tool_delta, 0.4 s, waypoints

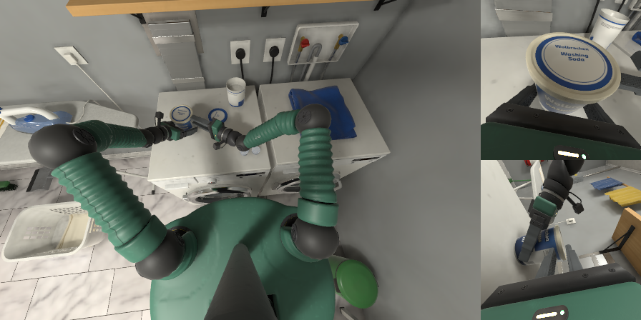R -213 613 476, -88 0 48, 0 -100 1, 25. L -282 707 511, 37 63 68, 88 0 -48, 94. Base. Camera 737, 0 91 40, 100 0 0

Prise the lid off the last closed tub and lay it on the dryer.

R499500505500499499500 L500500500500500500490 B500500500
